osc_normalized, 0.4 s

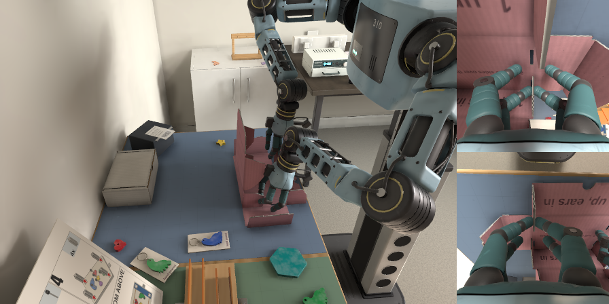R 313 -83 62, 17 0 -98, -3 100 0, 0, tips 19 -5 130, 19 9 128, -19 25 131, -19 -25 131. L 369 108 25, 35 0 -94, -3 100 -1, 34, tips 18 26 130, 19 -24 131, -19 -6 125, -19 7 125. Base. Camera 507 770 690, -4 -81 -59, -100 6 -2

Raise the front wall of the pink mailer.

[0.111, -0.001, -0.008, -0.018, 0.341, -0.013, 1.00, 0.000, 0.000, 0.000, 0.000, 0.000, 0.000, 0.000, 0.000, 0.000, 0.000, 0.000, 0.000, 0.000, 0.000, 0.000, 0.000, 0.000, 0.000, 0.39, 0.000, 0.000, 0.000, 0.000, 0.000, 0.000, 0.000, 0.000, 0.000, 0.000, 0.000, 0.000, 0.000, 0.000, 0.000]
